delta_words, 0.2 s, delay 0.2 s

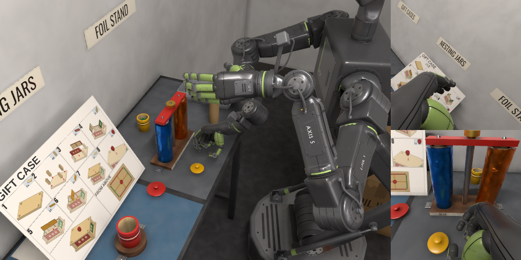R 24 899 906, -36 82 -44, -78 0 63, 13, tips 17 27 106, 17 67 108, 6 44 74, -10 40 66, -22 39 60. L 28 507 795, -53 27 81, 84 4 54, 96, tips 15 12 123, 21 -106 124, 4 -106 125, -13 -107 122, -28 -104 102. Base. Camera 942, 0 66 75, 100 0 0

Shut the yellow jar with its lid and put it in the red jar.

R left 24 down 27 near 28 close 4t500505500i500495500m500500500r500500499l500501499 L near 1 tipaway 0
